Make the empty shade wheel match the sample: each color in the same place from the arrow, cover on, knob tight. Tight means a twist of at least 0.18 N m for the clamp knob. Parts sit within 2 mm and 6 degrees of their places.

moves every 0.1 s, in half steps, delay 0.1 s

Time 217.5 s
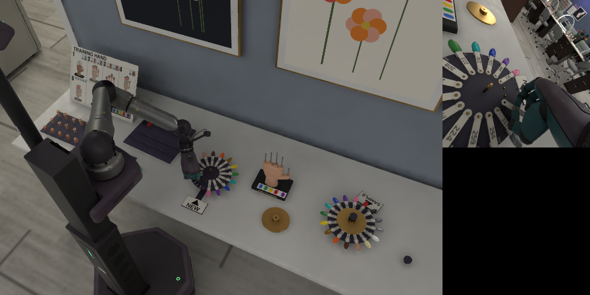C551 R455862504495600499532500405001t518534606i519556608m506545563r490543556l478542551e368776551

R496506496503502488500
R498506496
R500508496502500496500
R500510498
R500510498500500496500
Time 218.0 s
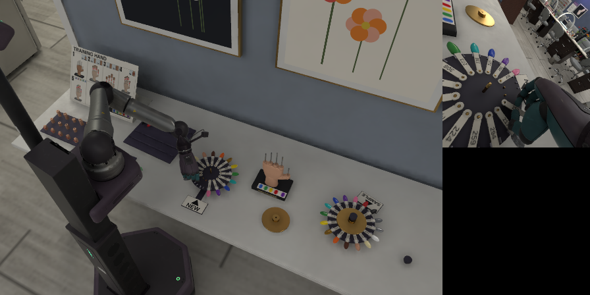C551 R455863504501600501531500405001t518534606i519556608m506545563r490543556l478542551e365777550

R500510498500500496500
R500508498500500496500
hold
hold
hold
R500500498t500502499i500497498
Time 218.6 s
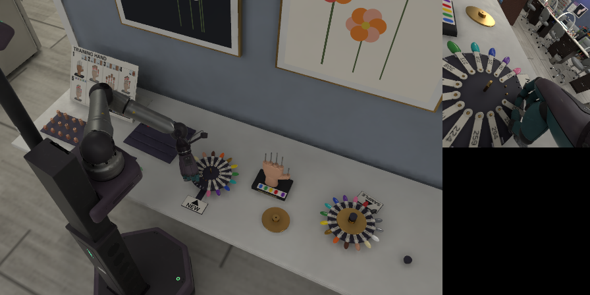C551 R455865504504600501531500405001t518534606i519556608m506545563r490543556l478542551e364778550

Rt500500501i500499500
Rt500498500i500502500
Rt500496500i500504500
hold
Rt500498500
R500492498
R498478500500498500500
R493466511500484500500i500501500m500500501r500500501
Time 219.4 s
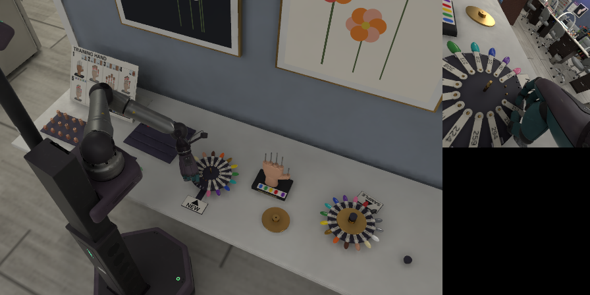C551 R455865504504600501531500405006t518531606i519560608m506545563r490543556l478542551e364778550

R480466530500462500500t500501500i500502500m500499505r500497503l500500503e441470489
R468472551500438500500m500498507r500498506l500499504e414462480
R458480567500420500500i499501500m500499508r500499504l501497506e403458470
R453484577500410500500m500500506r500500503l501498504e405442469
R450488581500404502500r500500502l500500502e421434470
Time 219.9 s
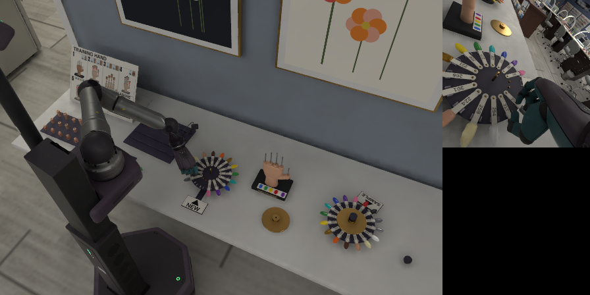C551 R451859511503600502557500418006t518532606i518562608m506543570r490540561l478540555e352771548

R448492580500402502500m500500502r500500502l500500502e439430473
R448492578500404500500r500500502e428472461
R451494577500406500500r500500502
R450494579500404498500r500500502l501500501e395592421
R450494581500402500500r500500502e398626407
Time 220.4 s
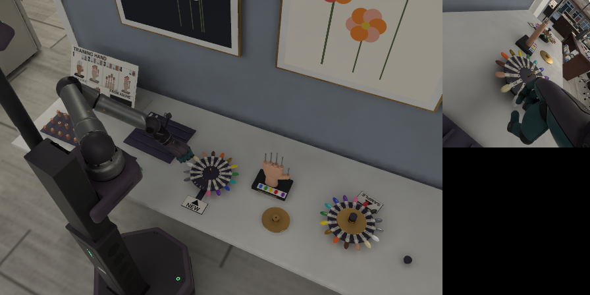C551 R440857529500600503596501472006t518532606i518562608m507543574r490540564l478539559e336762541

R450496585500400500500
R449496587502400500500e452606428
R447500586502400500500e482558464
R447500586502400500500e503526492
R447500586502400500500e517512512
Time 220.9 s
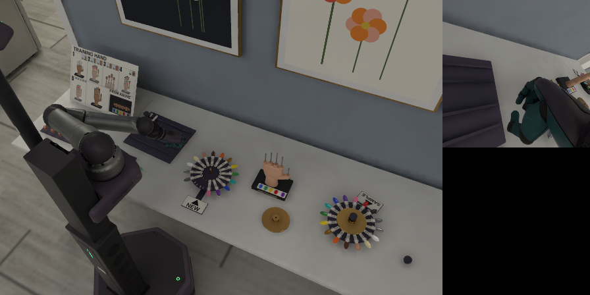C551 R430856546499600501591500541006t518532606i518562608m507543574r490540566l479539559e321784525

R450500585500400500500e531496530
R450502585500400500500e538496537
R448504584502400502500e547484548
R448504584502400502500e549500542
R448504584502400502500e553490547
